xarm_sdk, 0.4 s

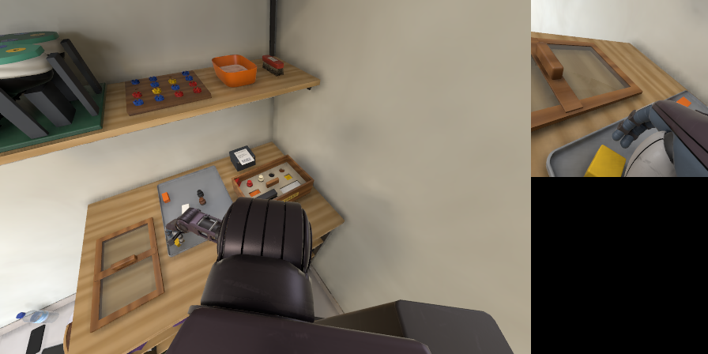R 458 -323 43, 11 24 -97, 90 -43 0, 44, tips 12 11 104, 20 68 105, 6 68 105, -8 34 55, -18 33 50. Base. Head -83 49. Camera 60 -81 754, 8 -65 -75, -99 -12 0
arm.set_servo_cartesian([457.9, -323.1, 43.2, -179.9, -15.2, 64.2])
arm.set_gripper_position(468)
arm.move_thumb(12.1, 10.9, 104.3)
arm.move_index(19.5, 67.9, 105.4)
arm.move_middle(5.8, 67.8, 105.0)
arm.move_ring(-8.4, 33.8, 55.3)
arm.move_little(-17.6, 33.2, 50.0)
base.move(0.0, 0.0, 0.0)
head.move(-83.0, 48.7)

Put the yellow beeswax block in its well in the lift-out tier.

arm.set_servo_cartesian([458.0, -323.0, 26.3, -180.1, -15.2, 64.1])
arm.set_gripper_position(469)
arm.move_thumb(12.2, 10.7, 104.3)
arm.move_index(19.5, 68.1, 105.4)
arm.move_middle(5.7, 67.9, 105.0)
arm.move_ring(-8.5, 33.8, 54.8)
arm.move_little(-18.3, 33.3, 49.3)
base.move(0.2, 0.1, 0.0)
